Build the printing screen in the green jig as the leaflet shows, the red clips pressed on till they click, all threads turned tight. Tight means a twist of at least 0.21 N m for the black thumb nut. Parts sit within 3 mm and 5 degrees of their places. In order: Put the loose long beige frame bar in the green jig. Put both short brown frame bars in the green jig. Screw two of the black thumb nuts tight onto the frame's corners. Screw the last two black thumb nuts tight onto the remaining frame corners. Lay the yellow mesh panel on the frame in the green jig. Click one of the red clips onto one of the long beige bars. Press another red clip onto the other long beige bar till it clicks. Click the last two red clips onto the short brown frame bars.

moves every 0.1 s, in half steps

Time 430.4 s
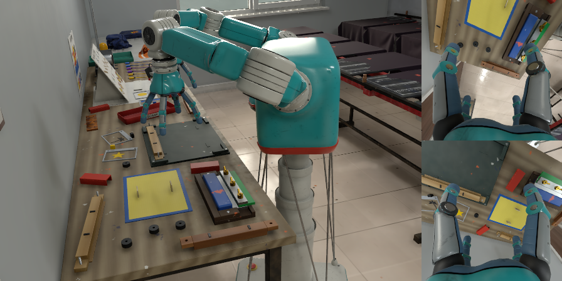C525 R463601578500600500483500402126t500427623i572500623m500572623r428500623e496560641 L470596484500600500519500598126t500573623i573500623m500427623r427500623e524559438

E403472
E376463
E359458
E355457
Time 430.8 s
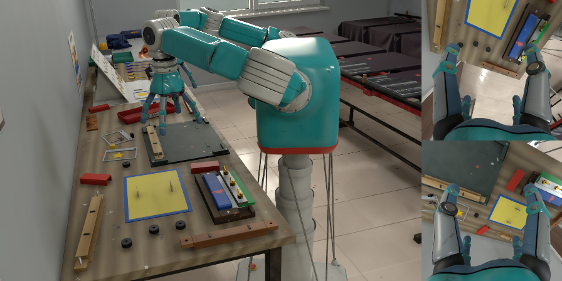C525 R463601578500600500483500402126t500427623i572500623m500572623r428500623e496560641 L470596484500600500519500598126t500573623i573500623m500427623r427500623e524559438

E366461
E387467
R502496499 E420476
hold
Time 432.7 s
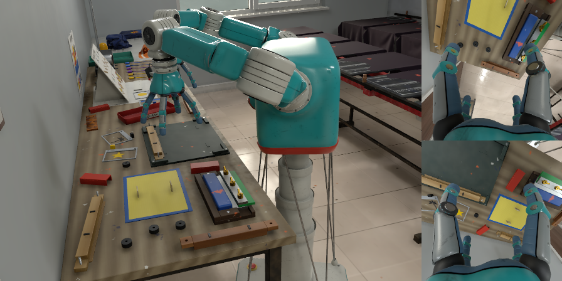C525 R463601578500600500483500402126t500427623i572500623m500572623r428500623e496559641 L470596484500600500519500598126t500573623i573500623m500427623r427500623e524559438

E580516
hold
hold
hold
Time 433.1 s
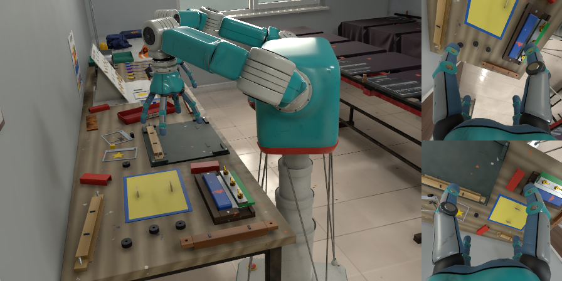C525 R463601578500600500483500402126t500427623i572500623m500572623r428500623e496559641 L470596484500600500519500598126t500573623i573500623m500427623r427500623e524559438

hold
hold
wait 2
B500500497
B500500485
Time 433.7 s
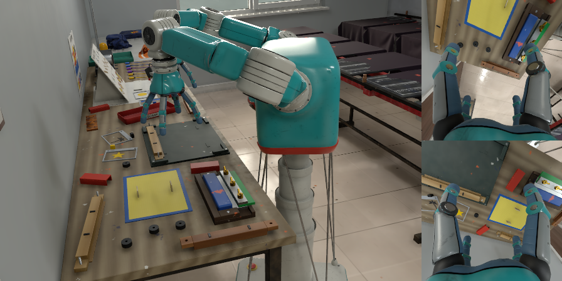C525 R463601578500600500483500402126t500427623i572500623m500572623r428500623e496559641 L470596484500600500519500598126t500573623i573500623m500427623r427500623e524559438

B499500466
R502498502 L500496502 B499499451
B499498445
B499497447
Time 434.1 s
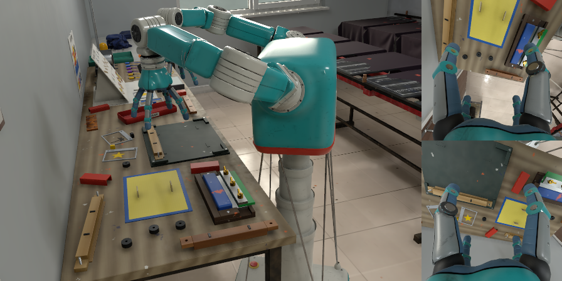C525 R464601587500600500473500404126t500427623i572500623m500572623r428500623e504560648 L462596494500600500528500596126t500573623i573500623m500427623r427500623e508559444

R500498500 B499495457
B500493476
L502498498
R502498496 L504498496
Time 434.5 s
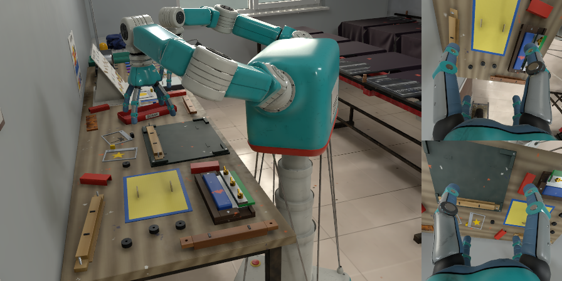C525 R465601597500600500463500407126t500427623i572500623m500572623r428500623e511560653 L453596504501600500538500592126t500573623i573500623m500427623r427500623e497559448

hold
hold
hold
L490508494500484500500t500495500i495500500m500505500r505500500 B500500500
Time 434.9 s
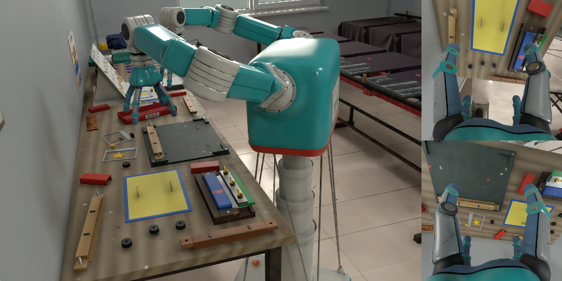C525 R466601596500600500463500407126t500427623i572500623m500572623r428500623e511560652 L454596504500600500538500592126t500573623i573500623m500427623r427500623e498559448

L480520487500464500500t500488500i488500500m500512500r512500500
L467534479500442500500t500488500i488500500m500512500r512500500
L453546476500426500500t500490500i489500500m500511500r511500500
L445554472500414502500t500494500i489500500m500511500r511500500
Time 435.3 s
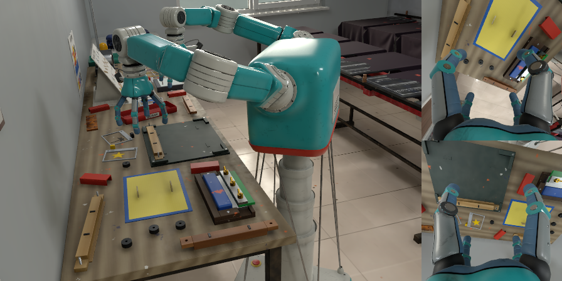C525 R466601596500600500463500407126t500427623i572500623m500572623r428500623e511560652 L449602501501600500507500600108t500561623i561500623m500439624r439500623e497560448

L443558470500406502500t500495500i489500500m500511500r511500500
L445558470500404500500t500495500i489500500m500511500r511500500
L443558468498404500500t500494500i489500500m500511500r511500500
L441558468498404502500t500493500i496500500m500504500r504500500
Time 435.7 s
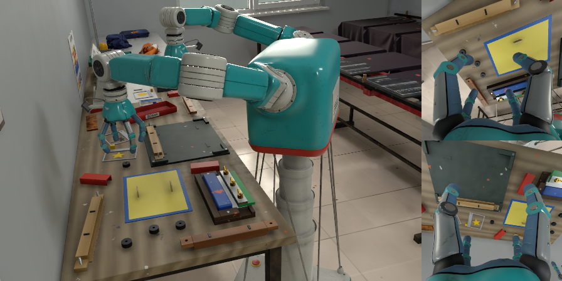C525 R466601596500600500463500407126t500427623i572500623m500572623r428500623e511560652 L434616494501600500434501575086t500553624i547500623m500453624r453500624e492561450

L441560468500404502500t500492500i495500500m500505500r505500500
L441558468500404502500t500491500i496500500m500504500r504500500
L443558468498404502500t500500499i494500499m500506499r506500499
L443558470498404502500t500487498i475500494m500525494r525500494
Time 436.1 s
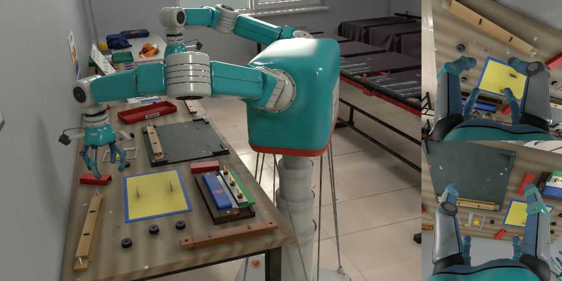C525 R466601596500600500463500407126t500427623i572500623m500572623r428500623e511560652 L421630487501600500401501513072t500544623i542500623m500458623r458500623e484562456

L445558470500404502500t500496499i495500499m500505499r505500499
L447562472500404502500t500498500i505500501m500495501r495500501
L453568474500406502500
L465566481500418502500
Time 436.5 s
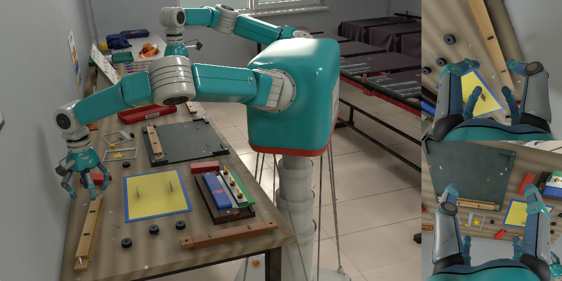C525 R466601596500600500463500407126t500427623i572500623m500572623r428500623e511560652 L409644481501600500417501445065t500541623i538500623m500462623r462500623e475566463

L478560487500434502500
L488548492498462502500
L496536496
L500518500
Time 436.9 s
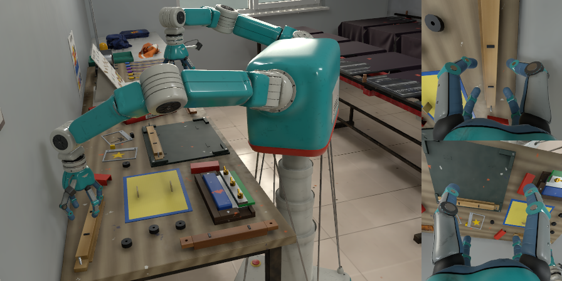C525 R466601596500600500463500407126t500427623i572500623m500572623r428500623e511560652 L405656480500600500438500421068t500541623i541500623m500459623r459500623e470572467

L502502500
hold
hold
hold
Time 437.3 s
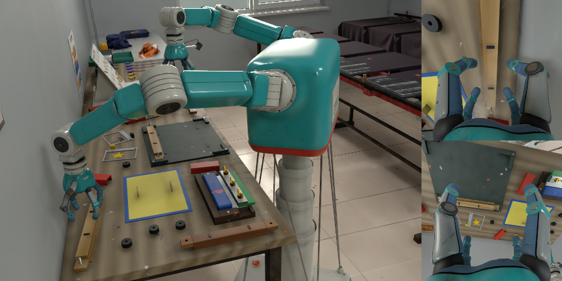C525 R466601596500600500463500407126t500427623i572500623m500572623r428500623e511560652 L405657480500600500438500422068t500541623i541500623m500459623r459500623e470572467

hold
hold
L504494498
hold
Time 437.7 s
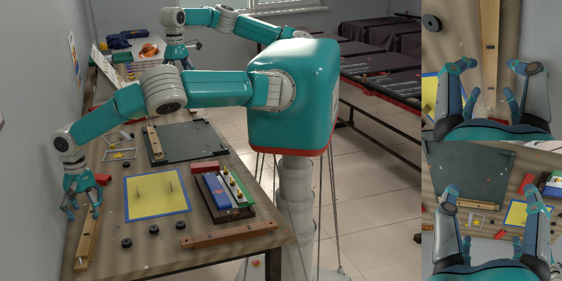C525 R466601596500600500463500407126t500427623i572500623m500572623r428500623e511560652 L405656480500600500438500422068t500541623i541500623m500459623r459500623e470572466

L502496500
hold
hold
L502516508502500500500t500495500i495500500m500505500r505500500
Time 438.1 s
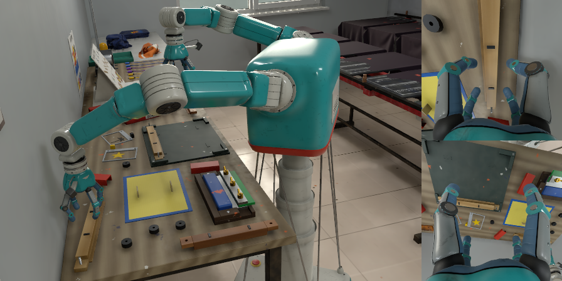C525 R466601596500600500463500407126t500427623i572500623m500572623r428500623e511560652 L405656480500600500438500422068t500541623i541500623m500459623r459500623e470572466

L502536514
L502546510i495500500m500505500r505500500
L500544504t500495500i495500500m500505500r505500500
L502532500t500495500i495500500m500505500r505500500
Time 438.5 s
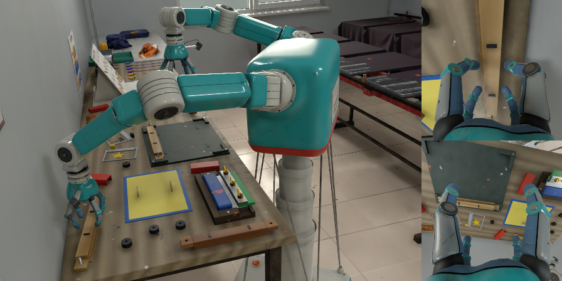C525 R466601596500600500463500407126t500427623i572500623m500572623r428500623e511560652 L405666482500600500438501422058t500536623i536500623m500464623r464500623e467576468

L502518500i495500500m500505500r505500500
L502506500t500496500i495500500m500506500r506500500
Lt500496500i495500500m500506500r505500500
Lt500496500i495500500m500506500r506500500
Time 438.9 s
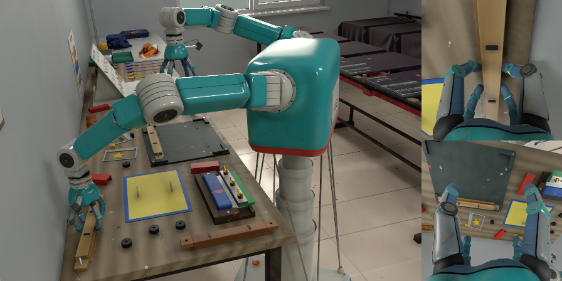C525 R466601596500600500463500407126t500427623i572500623m500572623r428500623e511560652 L405668482500600500438501422046t500530623i530500623m500471623r470500623e467578469

Lt500496501i494500500m500501500r501500500
Lt500497499i494500498m500506498r506500498
Lt500491496i486500494m500515494r515500494
Lt500485494i478500490m500524490r524500490
Lt500485494i478500490m500523490r524500490
R504498500 L500492500
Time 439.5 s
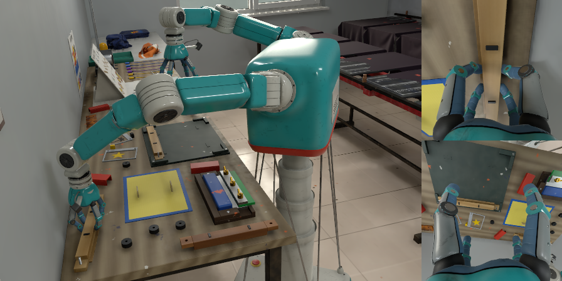C525 R466601596500600500463500407126t500427623i572500623m500572623r428500623e511560652 L405668482500600500438501422040t500527623i526500623m500474623r473500623e467578469

R508502508500502500500 L502474500
R513506520 L502450500
R521510531500504500500 L504420506
R527516539500506500500 L511400518
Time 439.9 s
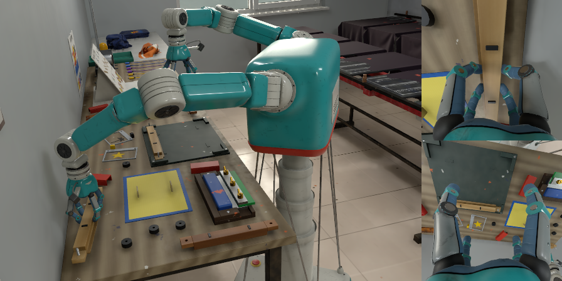C525 R468603600500600500461500408126t500427623i572500623m500572623r428500623e512560657 L405659482500600500438500422040t500527622i526500623m500474623r473500623e469573467

R530518545500506500500 L526406545
R530520549500508500500 L543424577500498500500
R532522551500508500500 L556454600
R532522551500508500500e524506557 L560480610500500500500
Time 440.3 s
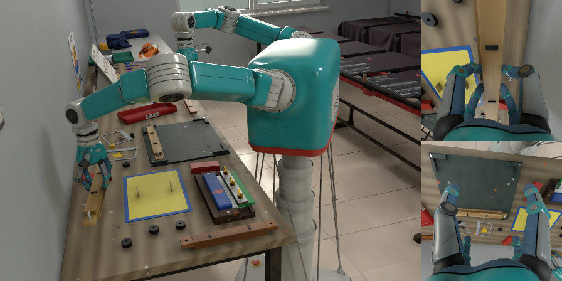C525 R474608610500600500456500410126t500427623i572500623m500572623r428500623e515563670 L414643497500600500438500421040t500527622i526500622m500474623r473500623e474564465

R532522551500508500500 L562494616500502500500
R532522551500506500500 L564498616502508500500e485478533
R532522551500506500500 L564496614502536500500e481478541
R532520549500508500500 L564496616500566500500
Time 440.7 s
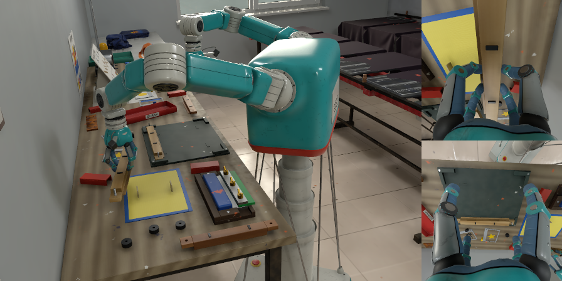C525 R481613622500600500452500412126t500427623i572500623m500572623r428500623e521565682 L427643521500600500429500429040t500527622i526500622m500474623r473500623e471559471

R532522549500508498500 L564496616500580500500
R532522551500508498500 L562496614500582500500
R532522551500508500500 L564498614502584498500
R532520551502506500500 L564496614502582498500e471492581
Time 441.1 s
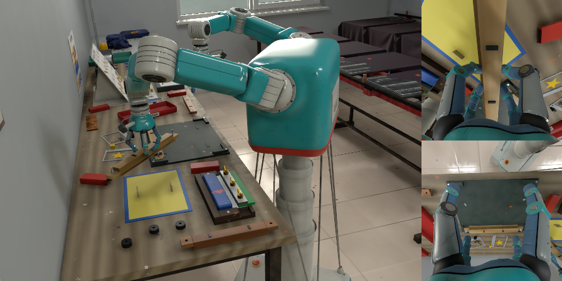C525 R487619633500600499446500416126t500427623i572500623m500572623r428500623e529568693 L441643546500600500401500483040t500527622i526500622m500474623r473500623e465558485

R532520549502506500500 L564496614500582500500
R532522549500508500500 L564496614500582502500
R532522551500508500500 L564496614500580500500
R532522551500508500500 L562496614502580500500
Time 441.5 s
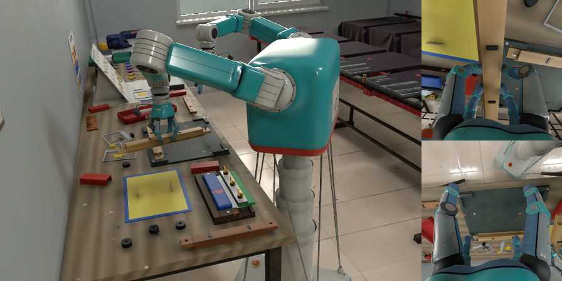C525 R494624644500600500442500419126t500427623i572500623m500572623r428500623e538570701 L455643570500600499410500543040t500527622i526500622m500474623r473500623e460558505

R532522549500508500500e549506534 L564496614502582500500e496510606
R532520549500506500500e551506532 L562496612500582500500
R532520549500506500500e551506528 L562496614500582500500
R532522551500508500500 L564496614500582500500
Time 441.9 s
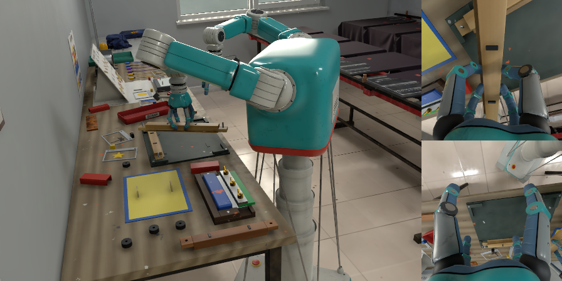C525 R500629655500600500438500422126t500427623i572500623m500572623r428500623e549572709 L469643595500600500452500588040t500527622i526500622m500474623r473500623e460561529

R532522551500508500500 L564496612500580500500
R532520549500508500500 L564500612502582500500
R532520549502508500500 L562514610502582500500
R532522549502506500500 L556532598500580502500
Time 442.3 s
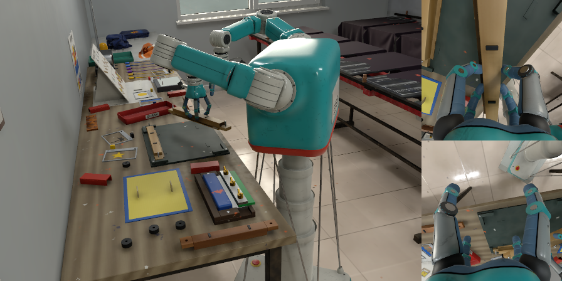C525 R506634664500600500433500425126t500427623i572500623m500572623r428500623e561574714 L481644617500600500503500600040t500527622i526500622m500474623r473500623e467569552

R528520545500506500500 L543556571500572502500
R523516537500506500500 L526572543502558500500
R517508523500504500500 L509562518502532500500
R511504516 L502544502
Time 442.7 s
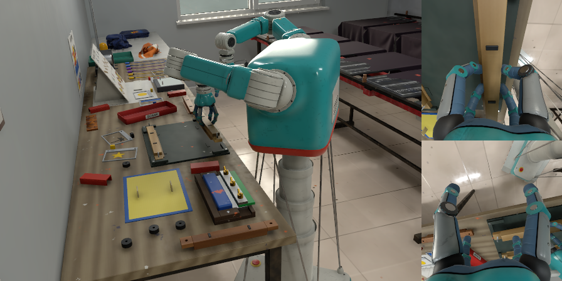C525 R512638674500600500430500428126t500427623i572500623m500572623r428500623e570575716 L488658630500600500550500587040t500527622i526500622m500474623r473500623e472581563

R506502510500502500500 L502520500
R504500502
L500496498
hold
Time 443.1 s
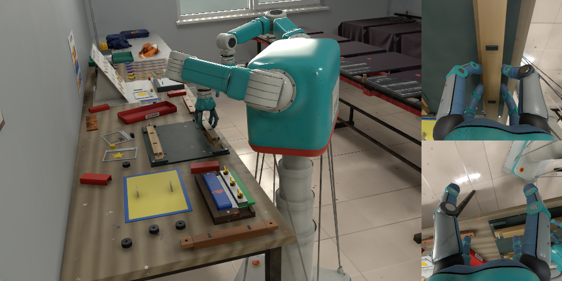C525 R512639675500600500429500429126t500427623i572500623m500572623r428500623e571575716 L488661630500600500550500586040t500527622i526500622m500474623r473500623e472583564

hold
hold
R502494500
hold
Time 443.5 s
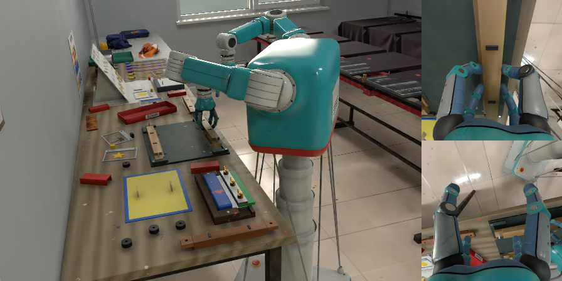C525 R512639675500600500430500429126t500427623i572500623m500572623r428500623e571575716 L488661630500600500550500587040t500527622i526500622m500474623r473500623e472583564

hold
hold
L504498498500502500500
L508498498
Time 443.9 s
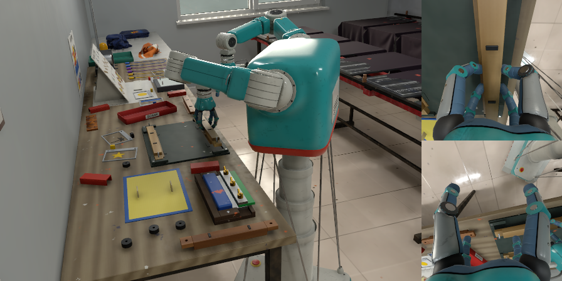C525 R512639675500600500430500429126t500427623i572500623m500572623r428500623e571575716 L488661630500600500551500586040t500527622i526500622m500474623r473500623e472583564

L512500498500502498500t500485493i479500491m499522490r522500490
L512500500500502498500m499522490
L508504500500502500500m499522490
L504506500t500486494m499522490
